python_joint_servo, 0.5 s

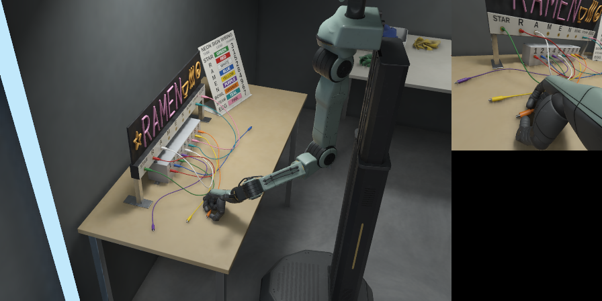R joints -39 -6 95 -44 -68 111, 518 183 849, 41 27 -87, 60 -80 3, 11, tips 23 34 129, 24 76 131, 8 52 90, -13 48 80. Torso joints 774. Base. Camera 230 1709 2305, 11 -80 -59, -99 -14 0
arm.servo_j([-0.682, -0.111, 1.662, -0.761, -1.186, 1.942])
arm.gripper.move(0.011)
arm.move_thumb(0.023, 0.034, 0.129)
arm.move_index(0.024, 0.076, 0.131)
arm.move_middle(0.008, 0.052, 0.090)
arm.move_ring(-0.013, 0.048, 0.080)
torso.move(0.774)
base.move(0.000, 0.000, 0.000)

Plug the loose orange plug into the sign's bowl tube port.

arm.servo_j([-0.683, -0.109, 1.653, -0.766, -1.184, 1.946])
arm.gripper.move(0.004)
arm.move_thumb(0.022, 0.039, 0.128)
arm.move_index(0.024, 0.072, 0.130)
arm.move_ring(-0.014, 0.048, 0.080)
